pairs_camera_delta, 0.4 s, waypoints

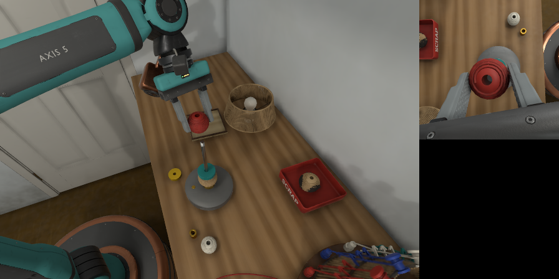R -27 -41 502, 30 87 40, -87 42 -27, 49. Camera 1441, -7 -65 -76

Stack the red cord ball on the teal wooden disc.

position x=+6 y=+27 z=+7 rotation rx=-0.3 ry=+0.1 rz=-0.1 grip=-5
